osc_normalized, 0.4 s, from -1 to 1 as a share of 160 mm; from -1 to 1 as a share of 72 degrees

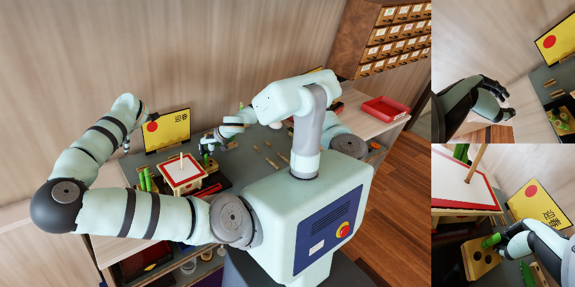R 503 16 883, -1 1 -100, 84 54 0, 0, tips 13 35 104, 20 45 105, 5 39 104. L 498 331 1054, 0 0 -100, -94 -34 0, 22, tips 13 -22 105, 20 -57 105, 5 -57 105. Base. Camera -179 444 1584, 65 -45 -62, -53 -84 5

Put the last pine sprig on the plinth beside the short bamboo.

[0.000, 0.001, -0.050, -0.001, 0.008, 0.000, 1.00, 0.000, 0.000, 0.000, 0.000, 0.000, 0.000, 0.000, 0.000, 0.000, 0.000, 0.000, 0.000, 0.000, 0.000, 0.000, 0.46, 0.000, 0.000, 0.000, 0.000, 0.000, 0.000, 0.000, 0.000, 0.000, 0.000, 0.000, 0.000]
